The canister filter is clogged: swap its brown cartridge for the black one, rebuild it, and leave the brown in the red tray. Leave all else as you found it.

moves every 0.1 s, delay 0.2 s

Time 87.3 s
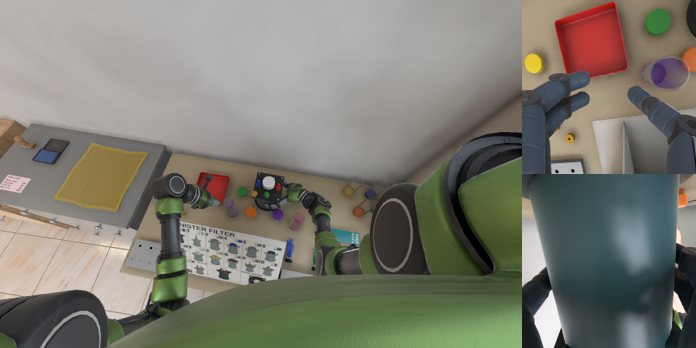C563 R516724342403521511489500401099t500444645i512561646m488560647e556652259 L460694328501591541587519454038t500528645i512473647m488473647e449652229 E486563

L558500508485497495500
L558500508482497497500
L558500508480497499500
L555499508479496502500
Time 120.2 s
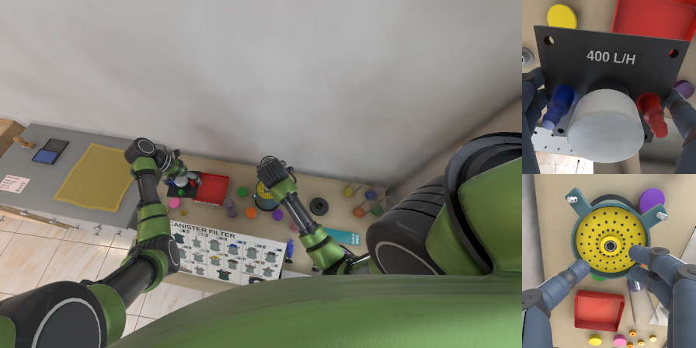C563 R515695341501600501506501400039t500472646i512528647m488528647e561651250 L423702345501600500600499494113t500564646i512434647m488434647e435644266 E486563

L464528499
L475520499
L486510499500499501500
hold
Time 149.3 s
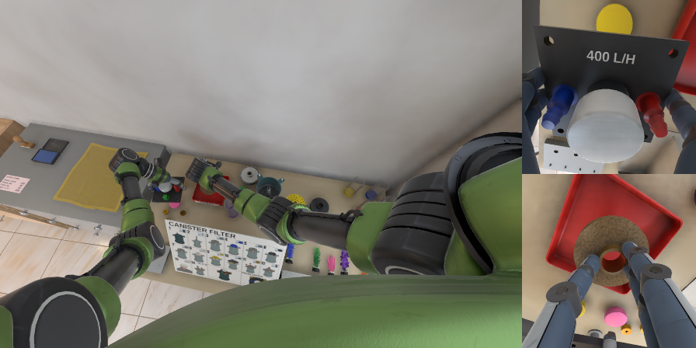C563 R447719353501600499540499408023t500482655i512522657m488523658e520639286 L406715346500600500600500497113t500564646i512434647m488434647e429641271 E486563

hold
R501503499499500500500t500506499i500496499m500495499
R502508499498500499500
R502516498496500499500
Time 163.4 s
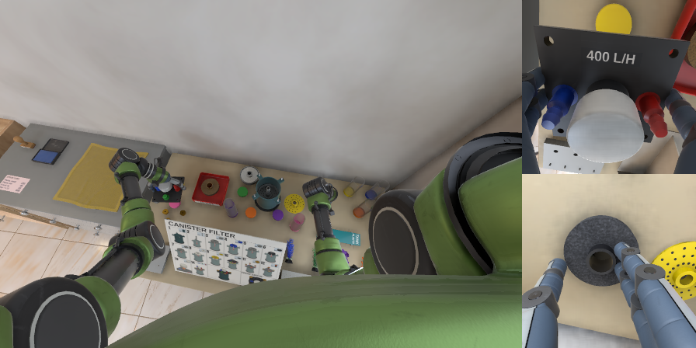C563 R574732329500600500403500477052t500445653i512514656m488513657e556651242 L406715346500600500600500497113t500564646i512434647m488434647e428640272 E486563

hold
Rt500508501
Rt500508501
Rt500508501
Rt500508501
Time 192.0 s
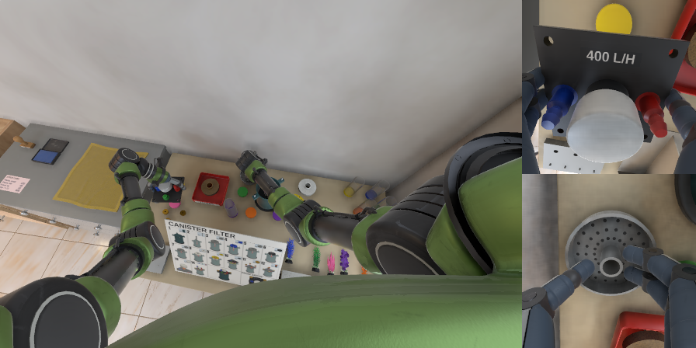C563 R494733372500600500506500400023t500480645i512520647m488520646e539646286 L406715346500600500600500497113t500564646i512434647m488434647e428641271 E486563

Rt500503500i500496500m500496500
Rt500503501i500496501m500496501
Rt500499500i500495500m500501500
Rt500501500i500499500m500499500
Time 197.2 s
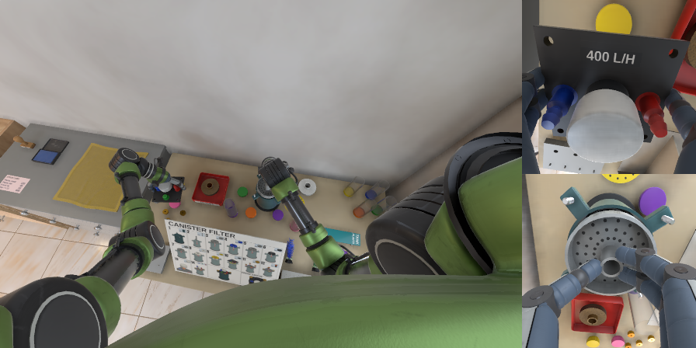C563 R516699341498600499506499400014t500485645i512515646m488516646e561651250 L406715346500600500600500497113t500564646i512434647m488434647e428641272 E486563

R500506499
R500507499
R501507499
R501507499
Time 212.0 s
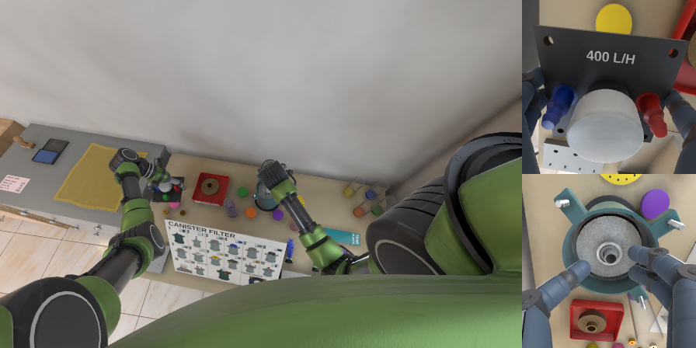C563 R517702341500600498505498400038t500473645i512527647m488527647e561651250 L406715346500600500600500497113t500564646i512434647m488434647e428641272 E486563

R562503487501514500500
R563513487501514499500
R556528488501513499500
R544541491501510499500
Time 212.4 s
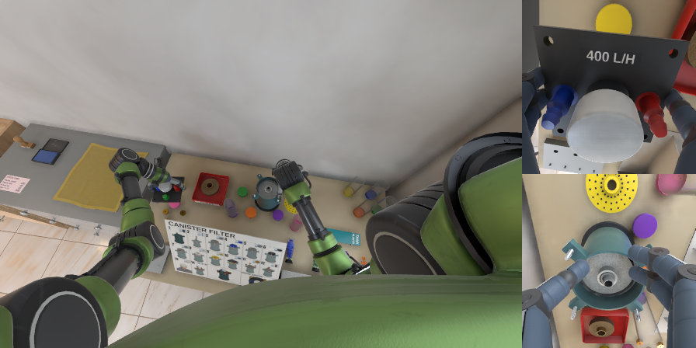C563 R534699337499600499491499400039t500471646i512527647m488527647e563650238 L406715346500600500600500497113t500564646i512434647m488434647e428641272 E486563

R528552494
R516555496
R507551498
R503543498500501500500
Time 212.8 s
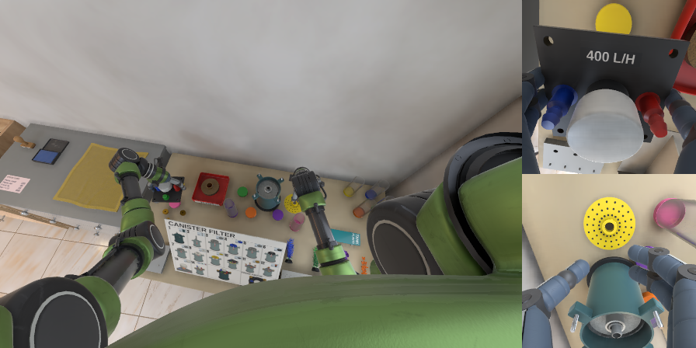C563 R547712335500600500481499402039t500471646i512527647m488527647e562649234 L406715346500600500600500497113t500564646i512434647m488434647e428640272 E486563

R501531498
R500521499
R500512499
hold
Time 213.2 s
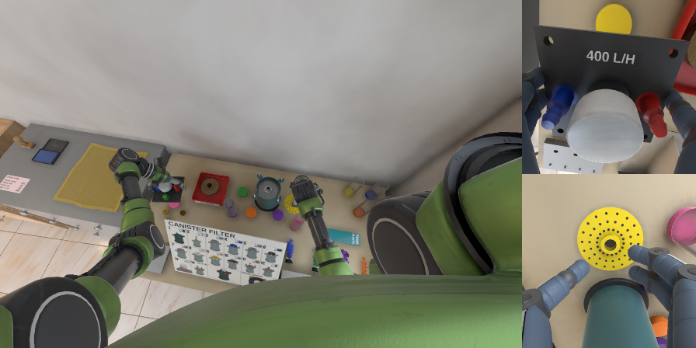C563 R548725334500600499480499402039t500471646i512527647m488527647e561649235 L406715346500600500600500497113t500564646i512434647m488434647e428640272 E486563

hold
hold
hold
R501505499
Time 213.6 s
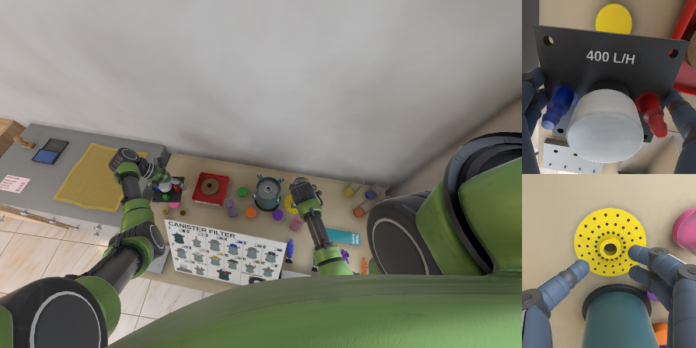C563 R548728334500600499480499402039t500471646i512527647m488527647e561649236 L406715346500600500600500497113t500564646i512434647m488434647e428640272 E486563

R501511498501500500500
R501521498
R500526498
R500525499
R500519500
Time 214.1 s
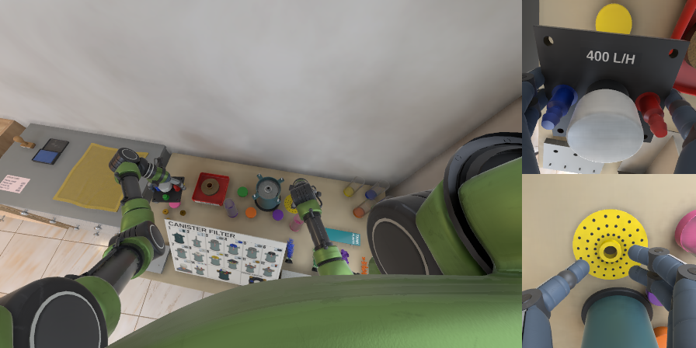C563 R548731334500600500480500402039t500471646i512527647m488527647e561649236 L406715346500600500600500497113t500564646i512434647m488434647e428640272 E486563

R501511500
hold
hold
hold
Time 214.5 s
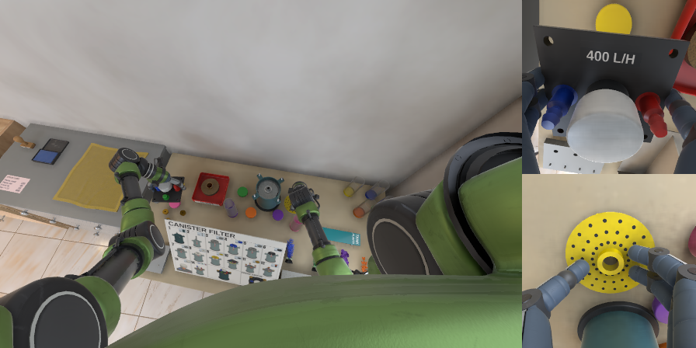C563 R548738334500600500480500402039t500471646i512527647m488527647e561650238 L406715346500600500600500497113t500564646i512434647m488434647e428640272 E486563

hold
Rt500509500i500491500m500491500
Rt500513500i500488500m500488500
Rt500513500i500488500m500488500
Rt500503499i500498499m500498499
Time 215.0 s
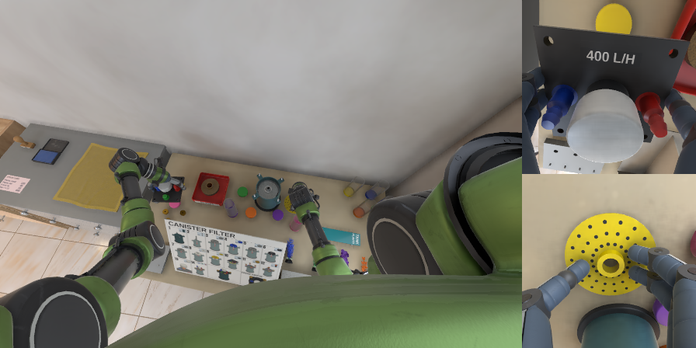C563 R548738334500600500480500402031t500476646i512523647m488524647e560650238 L406715346500600500600500497113t500564646i512434647m488434647e428640272 E486563

Rt500505497i500497498m500496498
Rt500509496i500494497m500493497
Rt500511496i500492498m500491497
Rt500509497
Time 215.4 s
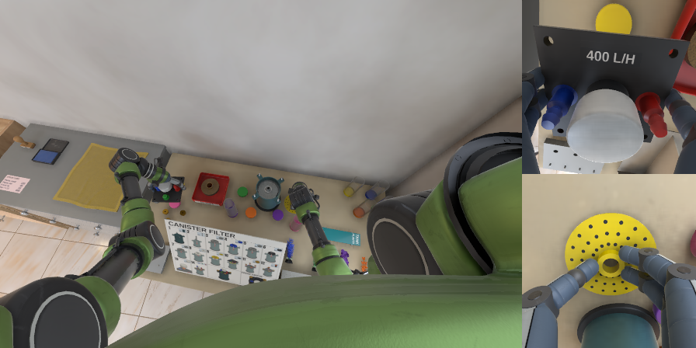C563 R548738334500600500480500402020t500481646i512518646m488519647e561650238 L406715346500600500600500497113t500564646i512434647m488434647e428640272 E486563

R500496499t500509497
R500490499
R500478499
R501463499
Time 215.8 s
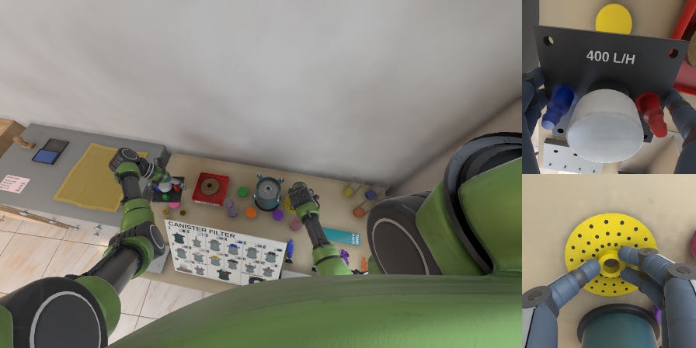C563 R548737334500600500480500402018t500483645i512517646m488518646e561650238 L406715346500600500600500497113t500564646i512434647m488434647e428640272 E486563

R501447499
R501435499
R498429499
R495427500500499500500
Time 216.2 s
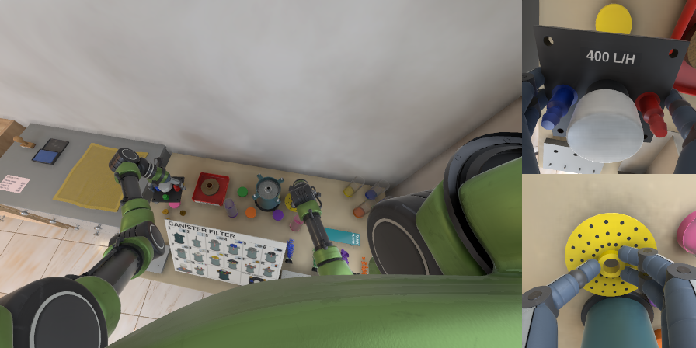C563 R548728334500600500480500402018t500483645i512517646m488518646e561649235 L406715346500600500600500497113t500564646i512434647m488434647e428640272 E486563

R485432501500497500500
R471441502499495500500
R455456503499492500500
R441471505499490500500
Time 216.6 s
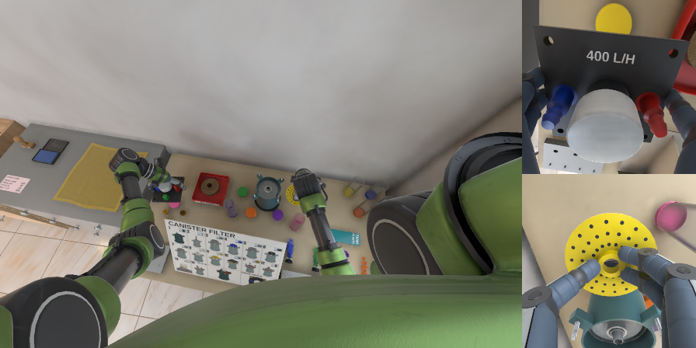C563 R546706335500600501481501402018t500483645i512517646m488518646e562648233 L406715346500600500600500497113t500564646i512434647m488434647e428640272 E486563

R432484506500489500500
R427493507500489501500
R428497506500489501500
R432499505500489501500
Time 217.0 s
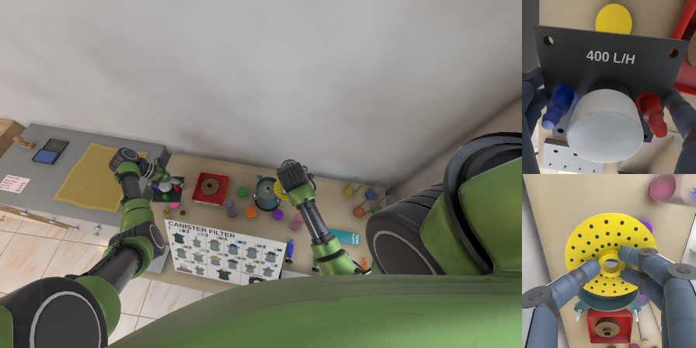C563 R530695337501600500490500400018t500483645i512517646m488518646e564650241 L406715346500600500600500497113t500564646i512434647m488434647e428640272 E486563

R443501504500491501500
R458504503500493501500
R474505502
R487503500
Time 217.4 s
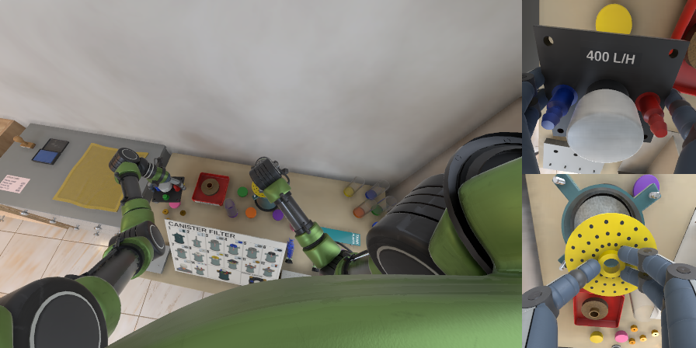C563 R506694339500600500503500400018t500483645i512517646m488518646e559652255 L406715346500600500600500497113t500564646i512434647m488434647e428641272 E486563

hold
hold
hold
R507499500500499500500
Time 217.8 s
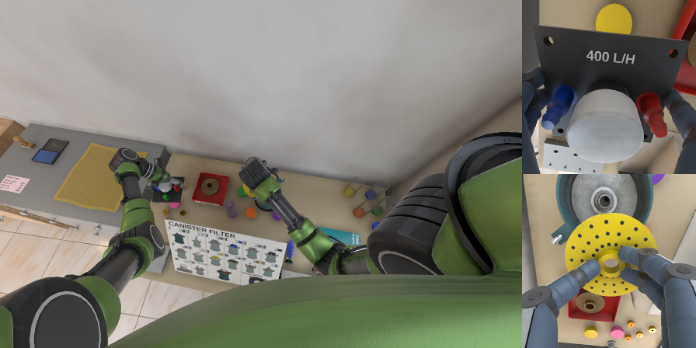C563 R502696340500600500505500400018t500483645i512517646m488518646e558652256 L406715346500600500600500497113t500564646i512434647m488434647e428641272 E486563

R514500501
R526501502
R536504503499500499500
R537512503
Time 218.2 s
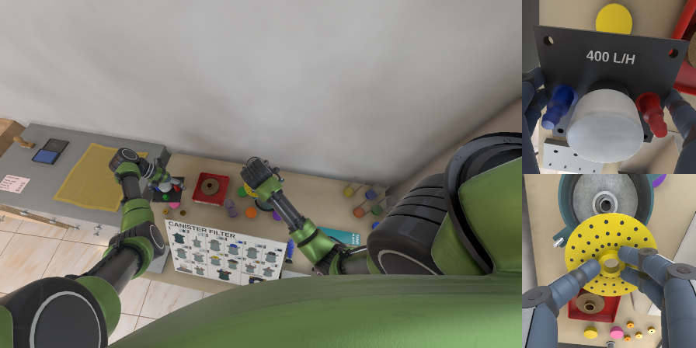C563 R505696340500600500506500400018t500483645i512517646m488518646e559652255 L406715346500600500600500497113t500564646i512434647m488434647e428641272 E486563

R531519503i500492497
R520520501
R511517500
hold
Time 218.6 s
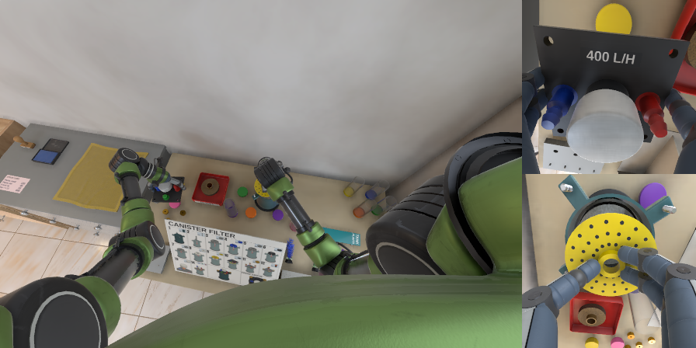C563 R514700341501600499506499400018t500483645i512517646m488518646e561652251 L406715346500600500600500497113t500564646i512434647m488434647e428641272 E486563

R502505499
hold
hold
hold
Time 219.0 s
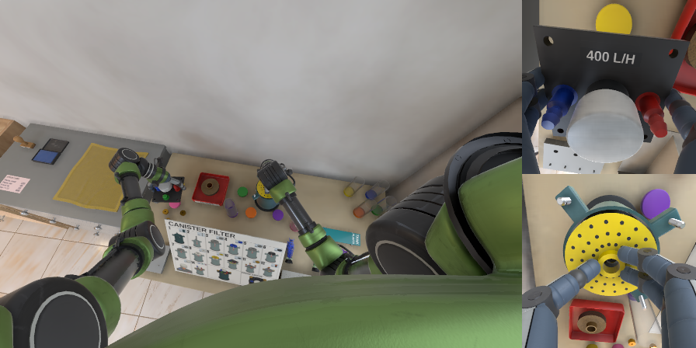C563 R516703341501600499506499400018t500483645i512517646m488518646e561651250 L406715346500600500600500497113t500564646i512434647m488434647e428641272 E486563

hold
R501500499501500500500
R501501499501500501500
hold
R501502498
R501503499
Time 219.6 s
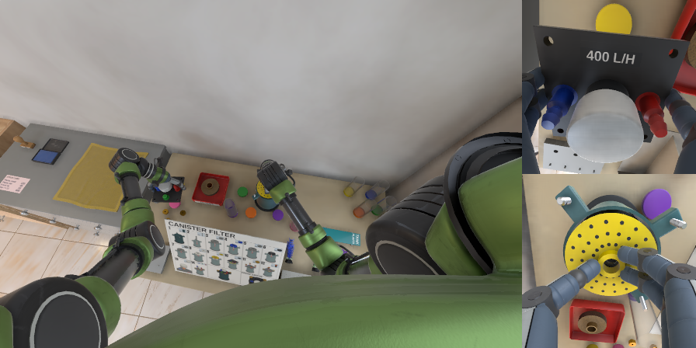C563 R516703341501600500506500400018t500483645i512517646m488518646e561651250 L406715346500600500600500497113t500564646i512434647m488434647e428641272 E486563

R500505499
R500506499
R500507499
R501507499
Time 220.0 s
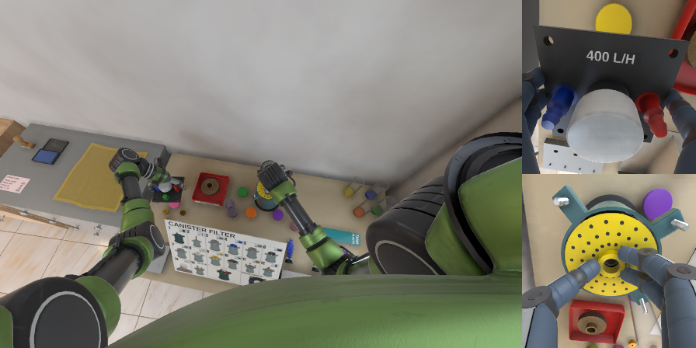C563 R516705341500600500506500400018t500483645i512517646m488518646e561651250 L406715346500600500600500497113t500564646i512434647m488434647e428641272 E486563

R501507499
R501505499
hold
hold
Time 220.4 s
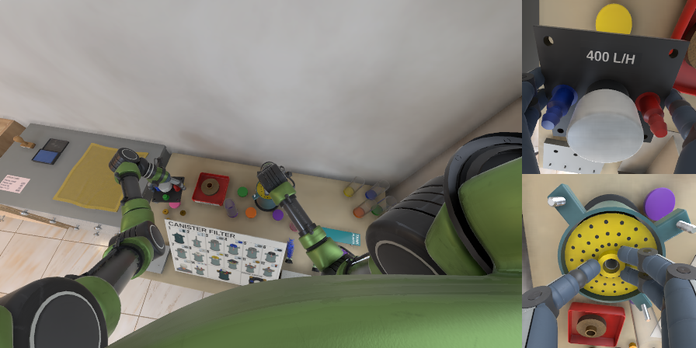C563 R516707341500600500506500400018t500483645i512517646m488518646e562651250 L406715346500600500600500497113t500564646i512434647m488434647e428641272 E486563

hold
R501499499t500506498i500494498m500493498 L505494499
R501498499t500502499i500498499m500498499 L510488498
Rt500499500i500501500m500501500 L520478498500501500500
R501497499t500498500i500502500m500502500 L530469498
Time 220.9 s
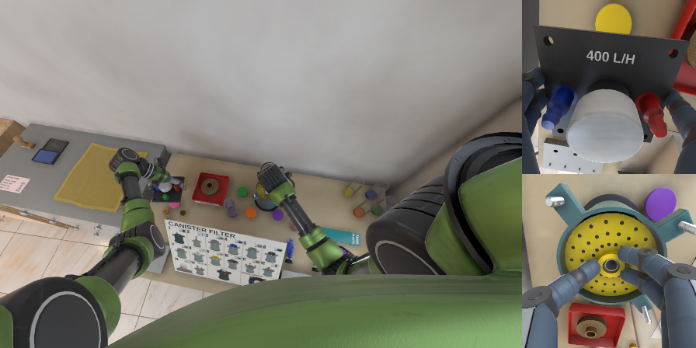C563 R516708341500600500506500400018t500482645i512517646m488518646e562651249 L407714346500600500600500497113t500564646i512434647m488434647e429641271 E486563

R501496499t500497500i500503500m500504500 L542462497500502500500
R501493499t500496500i500504500m500504500 L551460497500502500500
R501486499t500488500i500512500m500512500 L557465496500503500500
R501479499t500481500i500520500m500519500 L559472496499503500500
